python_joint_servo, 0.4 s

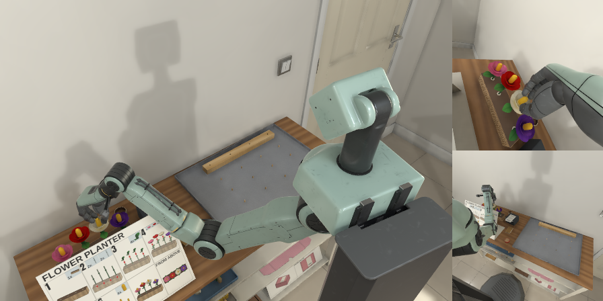R joints -48 40 90 0 -93 -3, 541 531 210, 4 -1 -100, 64 77 2, 21, tips 19 37 149, 30 76 149, 8 78 150, -13 49 79. Torso joints 635. Base. Camera -337 438 1215, 68 -30 -67, -41 -91 -1
arm.servo_j([-0.832, 0.706, 1.575, -0.005, -1.617, -0.056])
arm.gripper.move(0.021)
arm.move_thumb(0.019, 0.037, 0.149)
arm.move_index(0.030, 0.076, 0.149)
arm.move_middle(0.008, 0.078, 0.150)
arm.move_ring(-0.013, 0.049, 0.079)
torso.move(0.635)
base.move(0.000, 0.000, 0.000)

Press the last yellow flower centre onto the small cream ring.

arm.servo_j([-0.833, 0.710, 1.575, -0.005, -1.621, -0.056])
arm.gripper.move(0.019)
arm.move_index(0.031, 0.074, 0.150)
arm.move_middle(0.008, 0.075, 0.150)
arm.move_ring(-0.013, 0.048, 0.079)
base.move(0.000, 0.000, -0.001)
